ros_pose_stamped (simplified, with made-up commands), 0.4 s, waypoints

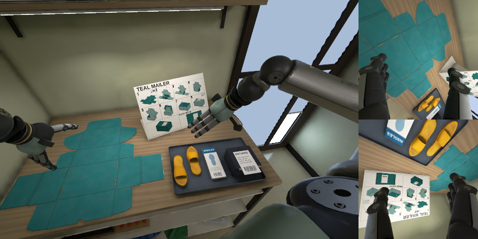R 492 -342 1066, 44 30 -85, -37 92 13, 126, tips 0 -75 145, 23 74 147, 0 74 147, -23 74 147. L 621 187 1070, 44 -15 -89, 58 -71 40, 126, tips 0 76 145, 23 -74 147, 0 -74 147, -23 -74 147. Base. Head -27 42. Camera 129 -38 1498, 66 -33 -67, -45 -89 0
right_pose: {position: {x: 0.4924, y: -0.3416, z: 1.0657}, orientation: {x: -0.163, y: 0.947, z: 0.113, w: 0.254}}
right_gripper: {position: 0.1261}
right_thumb: {thumb_x: 0.0000, thumb_y: -0.0753, thumb_z: 0.1451}
right_index: {index_x: 0.0230, index_y: 0.0736, index_z: 0.1467}
right_middle: {middle_x: 0.0000, middle_y: 0.0736, middle_z: 0.1467}
right_ring: {ring_x: -0.0230, ring_y: 0.0736, ring_z: 0.1467}
left_pose: {position: {x: 0.6208, y: 0.1871, z: 1.0699}, orientation: {x: 0.907, y: 0.349, z: 0.182, w: 0.153}}
left_gripper: {position: 0.1261}
left_thumb: {thumb_x: 0.0000, thumb_y: 0.0757, thumb_z: 0.1449}
left_index: {index_x: 0.0230, index_y: -0.0741, index_z: 0.1465}
left_middle: {middle_x: 0.0000, middle_y: -0.0741, middle_z: 0.1465}
left_ring: {ring_x: -0.0230, ring_y: -0.0741, ring_z: 0.1465}
base: {forward: 0.0000, left: 0.0000, turn_left: 0.000}
head: {pan: -0.465, tilt: 0.731}

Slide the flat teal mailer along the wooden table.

right_pose: {position: {x: 0.4928, y: -0.3415, z: 1.0655}, orientation: {x: -0.163, y: 0.947, z: 0.113, w: 0.254}}
left_pose: {position: {x: 0.6917, y: 0.3198, z: 1.0562}, orientation: {x: 0.792, y: 0.504, z: 0.264, w: 0.219}}
base: {forward: 0.0001, left: -0.0002, turn_left: 0.000}
